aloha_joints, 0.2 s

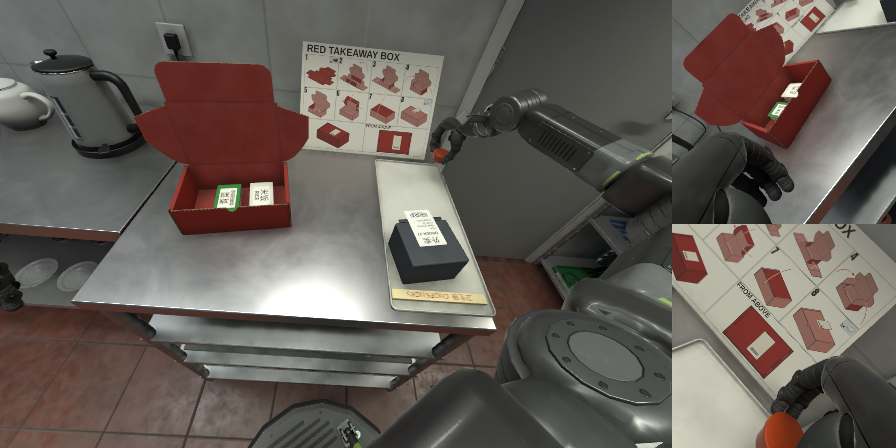R joints 75 94 -66 84 83 -47 11, 477 -646 902, 13 -4 -99, 94 -30 14, 37, tips 15 19 124, 24 69 125, 6 73 125, -10 43 56, -22 42 51. L joints 104 75 -78 126 103 -58 -3, 411 198 974, 8 -11 -99, -57 81 -14, 32, tips 15 -23 124, 21 -70 125, 4 -71 125, -13 -71 121, -27 -73 109. Torso joints 193. Base. Head -33 41. Camera 135 -47 1274, 52 -41 -75, -54 -84 8
[1.823, 1.318, -1.366, 2.207, 1.806, -1.011, -0.045, 0.33, 0.015, -0.023, 0.124, 0.021, -0.070, 0.125, 0.004, -0.071, 0.125, -0.013, -0.071, 0.121, -0.027, -0.073, 0.109, 1.318, 1.637, -1.152, 1.469, 1.453, -0.816, 0.197, 0.38, 0.015, 0.019, 0.124, 0.024, 0.069, 0.125, 0.006, 0.073, 0.125, -0.010, 0.043, 0.056, -0.022, 0.042, 0.051, 0.193, 0.000, 0.000, 0.000, -0.576, 0.724]

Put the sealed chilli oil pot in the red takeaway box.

[1.822, 1.318, -1.366, 2.207, 1.806, -1.011, -0.046, 0.34, 0.015, -0.023, 0.124, 0.021, -0.070, 0.125, 0.004, -0.070, 0.125, -0.013, -0.071, 0.122, -0.027, -0.073, 0.109, 1.331, 1.644, -1.105, 1.601, 1.366, -0.863, 0.329, 0.23, 0.016, 0.033, 0.122, 0.023, 0.064, 0.124, 0.006, 0.065, 0.123, -0.010, 0.043, 0.056, -0.021, 0.041, 0.051, 0.193, 0.000, 0.000, 0.000, -0.575, 0.724]
